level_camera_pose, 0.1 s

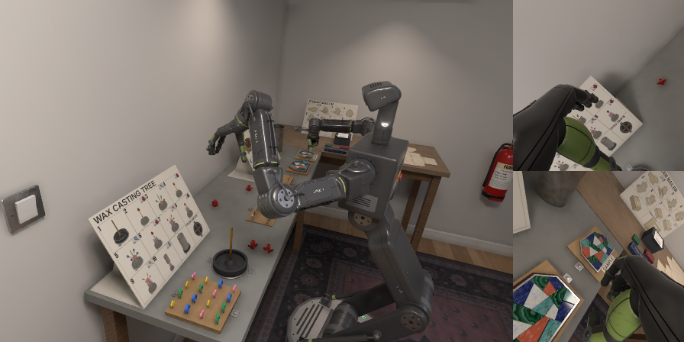R 369 629 1791, 9 100 0, 10 -1 99, 25, tips 16 19 107, 16 75 108, 7 43 74, -10 40 66, -22 39 60. L -66 376 985, -1 100 0, 85 1 -52, 96, tips 15 12 123, 21 -106 124, 4 -106 125, -13 -107 122, -28 -104 102. Base. Camera 736, 3 40 92, 100 -7 0
R592657698509600500510499599025t500500500i500500500m500500500r500500500l500500500 L483594496499600500585501448096t500500500i500500500m500500500r500500500l500500500 B500500500

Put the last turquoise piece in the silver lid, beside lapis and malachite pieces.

R593654693501600500510500599025
